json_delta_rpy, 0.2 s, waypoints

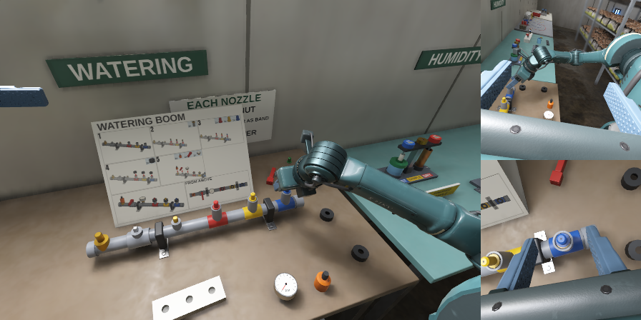R 501 -273 131, 58 -6 -81, -8 -100 1, 58. L 362 141 449, -8 -99 -7, -100 8 0, 110. Base. Camera 113 -24 549, 77 -22 -60, -28 -96 0

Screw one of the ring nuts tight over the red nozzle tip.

{"right": {"position": {"x": -39.0, "y": -26.5, "z": 18.8}, "rotation": {"roll": -10.1, "pitch": 10.1, "yaw": 19.2}}, "left": {"position": {"x": -0.4, "y": 0.0, "z": 0.6}}, "base": {"forward": 0.2, "left": 0.0, "turn_left": 0.0}}
